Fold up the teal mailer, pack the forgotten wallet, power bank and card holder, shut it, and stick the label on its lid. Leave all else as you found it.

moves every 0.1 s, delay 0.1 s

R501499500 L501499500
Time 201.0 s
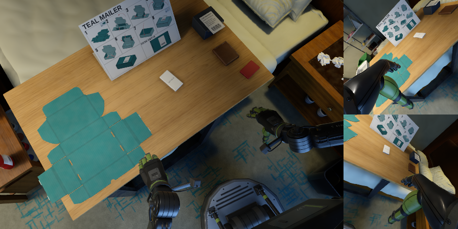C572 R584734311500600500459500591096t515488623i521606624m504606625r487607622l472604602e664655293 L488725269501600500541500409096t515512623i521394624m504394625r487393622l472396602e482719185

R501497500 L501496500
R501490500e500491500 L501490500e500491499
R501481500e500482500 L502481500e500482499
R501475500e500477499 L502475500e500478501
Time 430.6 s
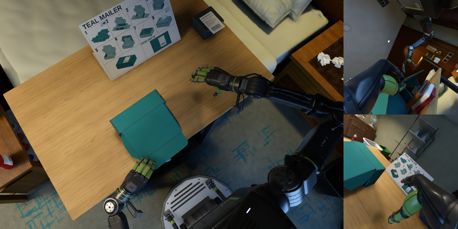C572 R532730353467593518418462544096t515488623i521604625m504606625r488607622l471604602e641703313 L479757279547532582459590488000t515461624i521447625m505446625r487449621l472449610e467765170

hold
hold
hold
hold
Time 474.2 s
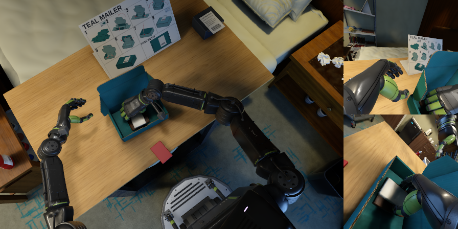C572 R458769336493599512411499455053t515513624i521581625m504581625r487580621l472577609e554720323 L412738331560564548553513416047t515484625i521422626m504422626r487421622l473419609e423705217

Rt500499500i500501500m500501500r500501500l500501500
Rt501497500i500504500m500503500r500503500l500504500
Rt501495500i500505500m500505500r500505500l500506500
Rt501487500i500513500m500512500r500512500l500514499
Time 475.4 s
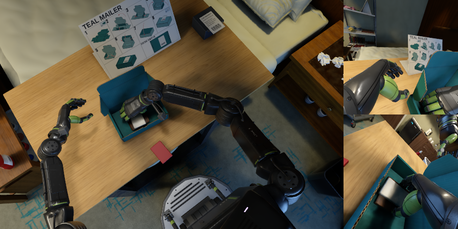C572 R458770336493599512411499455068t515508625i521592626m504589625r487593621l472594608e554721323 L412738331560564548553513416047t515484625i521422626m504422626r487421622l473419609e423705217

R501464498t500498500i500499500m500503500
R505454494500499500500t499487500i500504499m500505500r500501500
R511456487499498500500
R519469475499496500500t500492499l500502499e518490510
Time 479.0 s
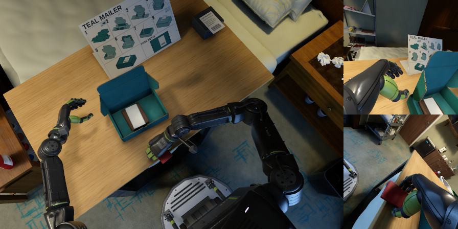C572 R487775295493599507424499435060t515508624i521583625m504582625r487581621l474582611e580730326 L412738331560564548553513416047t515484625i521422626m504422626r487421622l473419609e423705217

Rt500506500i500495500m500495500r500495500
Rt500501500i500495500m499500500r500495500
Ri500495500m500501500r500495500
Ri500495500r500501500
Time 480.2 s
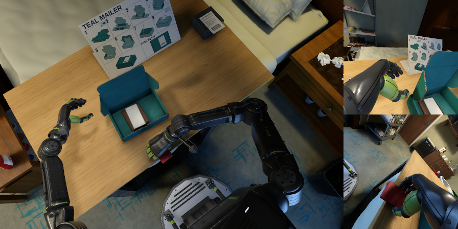C572 R487775295493599507424499435053t515510624i521578625m504578625r487577622l473589609e580730326 L412737331560564548553513416047t515484625i521422626m504422626r487421622l473419609e423705217

hold
R501498499
R501484499
R501466499t501523497l500498500e497483508
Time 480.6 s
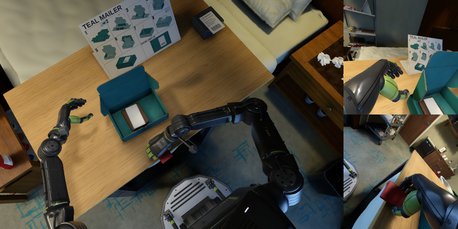C572 R487775295493600507424499435053t516510624i521578625m504578625r487576621l473587609e580730326 L412738331560564548553513416047t515484625i521422626m504422626r487421622l473419609e423705217

R501456500e496478509
R500457502e494478508
R494463510500502500500
R487471518500505500500t500523497m500493499l500499500
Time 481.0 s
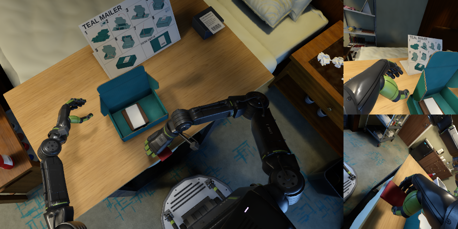C572 R487757296492599507424499435053t515510624i521578625m504578625r487574621l473585609e579722330 L412737331560564548553513416047t515484625i521422626m504422626r487421622l473419609e423705217

R481482526500506500500
R478493531500506500500
R476498533500506500500
R476499533500505500500l500499500
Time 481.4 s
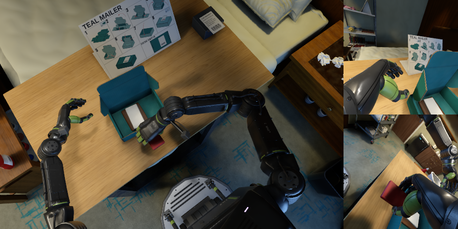C572 R478751308493600508418499442053t515510624i521578625m504578626r487574621l473584609e573717330 L412738331560564548553513416047t515484625i521422626m504422626r487421622l473419609e423705217

R477499533500505500500
R477499533501506501500
R477499532501506501500
R477500533501506501500
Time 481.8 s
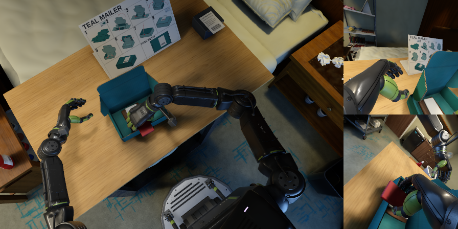C572 R467752322494600508414499449053t515510624i521578625m504578626r487574621l473583609e564716329 L412738331560564548553513416047t515484625i521422626m504422626r487421622l473419609e423705217

R477503532i499486498m501493498r500499501l500499500
R480507528501502500500
R488506517
hold
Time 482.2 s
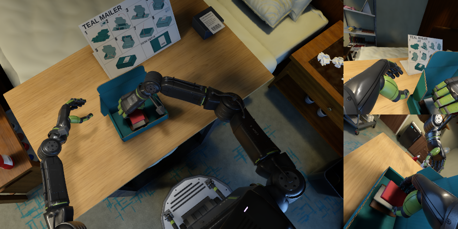C572 R458754335495600508412499453053t514510624i521578625m505578626r487574622l473582609e553714325 L412738331560564548553513416047t515484625i521422626m504422626r487421622l473419609e423705217

Rt502523497m500493498r500498500l500499500
hold
hold
hold
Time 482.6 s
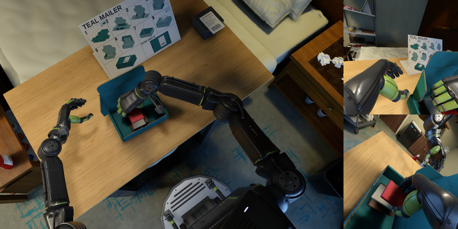C572 R457754336495599509412499453053t515510624i521578625m504578626r487573622l472581609e551713324 L412737331560564548553513416047t515484625i521422626m504422626r487421622l473419609e423705217

R501511500500501501500
R502523500e501509498
R503526500500501500500
R502520501500501500500
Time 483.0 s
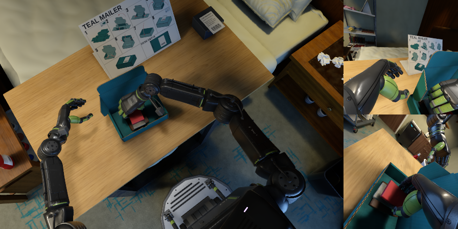C572 R457761336494599509411499454053t515510624i521578625m504578626r487573622l472581609e552716324 L412738331560564548553513416047t515484625i521422626m504422626r487421622l473419609e423705217

R501516500500501500500
R501511499t500518498i500490499m500495499l500499500
R501505499t500506500i500497500m500498500r500499500
Rt500499500i500501500m500501500r500502501l500501500
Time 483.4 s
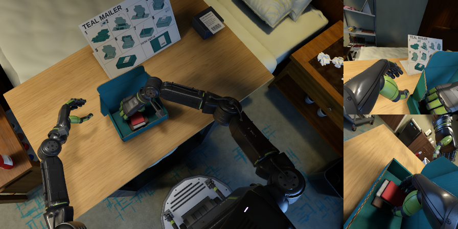C572 R457766336494599509411498455053t516510624i521578626m504578626r487573621l472581609e552719323 L412737331560564548553513416047t515484625i521422626m504422626r487421622l473419609e423705217

Rt499497500i500503500m500503500r500504501l500504500
Rt500496500i500505500m500505500r500506501l500505500
Rt499489500i500514500m500514500r500520501l500510499
Rt500491500i500512500r501521500
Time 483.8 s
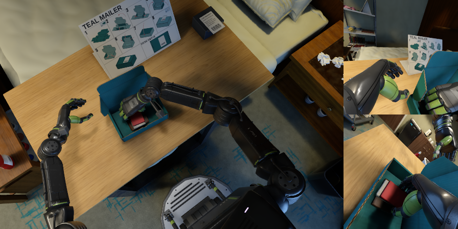C572 R457767336494599509411499455062t515506625i521582626m504582626r487577622l472585609e552719323 L412738331560564548553513416047t515484625i521422626m504422626r487421622l473419609e423705217

R502499499t500497499i500507499m500508499r500515499
Rt500502500r500504499l500503499
Rr500499500
hold
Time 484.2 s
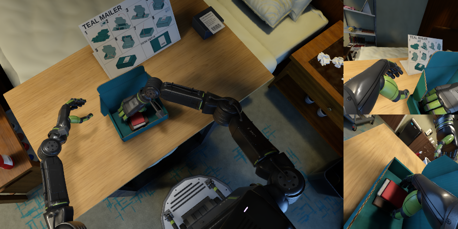C572 R457767336494599509411499455077t515501624i521592625m504592625r487594621l472593608e552719323 L412738331560564548553513416047t515484625i521422626m504422626r487421622l473419609e423705217

hold
R501496499t500505500i500492500m500494500r500494500l500495502
R502481499t500511500i500486500m500488500r500488500l500489502
R504465498m500488500r500488500l500489501
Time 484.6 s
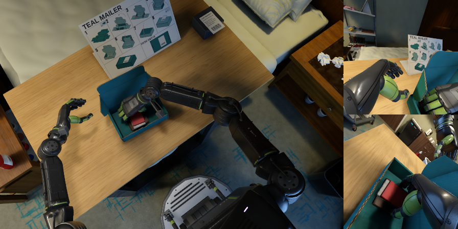C572 R457766336495599509411499455070t515504625i521588625m504589625r488590622l472592608e552719323 L412738331560564548553513416047t515484625i521422626m504422626r487421622l473419609e423705217

R513457495t500510500i500494500m500495500r500495500l500496500
R522457492t500503500i500498500m500496500r500496500l500497500
R530465494497503501500t500503500r500497500
R534476496494507502500t500500499m500499500e538497513
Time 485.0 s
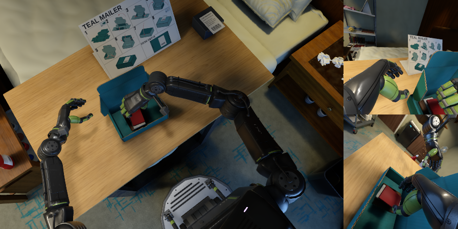C572 R464749334494599509410499455051t515514625i521578625m504580625r488580622l472582609e558713327 L412738331560564548553513416047t515484625i521422626m504422626r487421622l473419609e423705217

R535486497491511503500t500508499i500495500m500498500e541501511
R534490498490513504500t500503500i500498500m500499500
R533493499489514505500t500509500i500495500m500497500
R533494500489514505500t500497500i500503500m499500500
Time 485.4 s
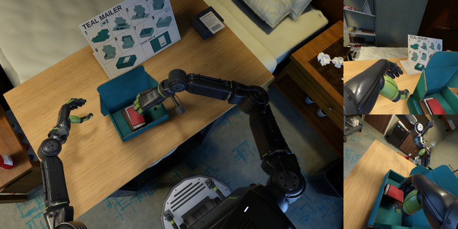C572 R478743332489599498405489472043t515518624i521575625m504578625r488579622l472581610e575714332 L412737331560564548553513416047t515484625i521422626m504422626r487421622l473419609e423705217

R532494502489514504500
R532494505489514504500m500501500
R531494508490514504500
R530495512490514504500
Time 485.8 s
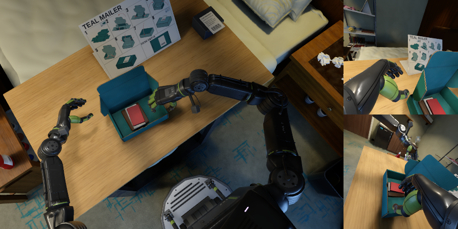C572 R491741333480597485402480495047t515516624i521578625m504578625r488579622l472581610e594717331 L412737331560564548553513416047t515484625i521422626m504422626r487421622l473419609e423705217

R528496516490514505500
R526496519489514505500
R525496521489514504500
R524496523490514504500
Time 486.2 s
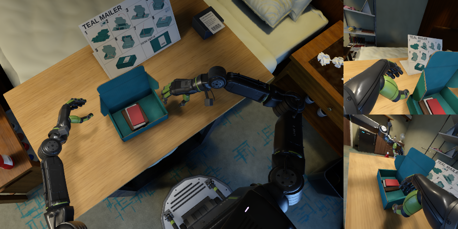C572 R502739340470592476405474519048t515516624i521578625m504578625r488579622l472581610e609717328 L412737331560564548553513416047t515484625i521422626m504422626r487421622l473419609e423705217

R523497523490514504500
R522497523490514505500e520494493
R520497525490514505500
R516497527490515504500
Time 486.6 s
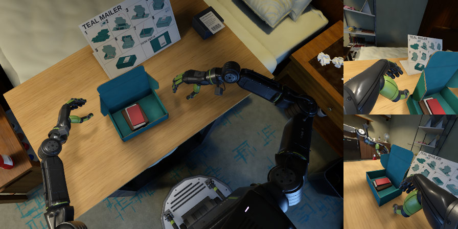C572 R511738351458585470414472543048t515516624i521578625m504578625r488578622l472581610e619716324 L412737331560564548553513416047t515484625i521422626m504422626r487421622l473419609e423705217

R509497527490514504500
R502496528490514505500
R494497527490514505500
R488497526490514504500
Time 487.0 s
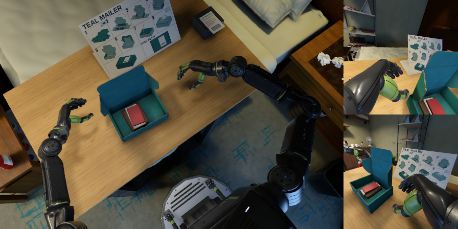C572 R514737363445577468427475564048t515516624i521578625m504578625r488578622l472581610e622716323 L412737331560564548553513416047t515484625i521422626m504422626r487421622l473419609e423705217

R484497524490514504500
R482497522491514504500
R480498520491514504500
R476498517491514505500
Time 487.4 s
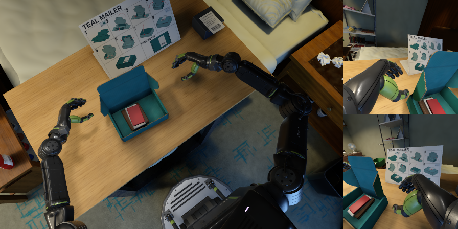C572 R506736374434569469444482581048t515516624i521578625m504578625r488578622l472581610e615717326 L412738331560564548553513416047t515484625i521422626m504422626r487421622l473419609e423705217

R466502508494509503500
R460505500
R471504497
hold
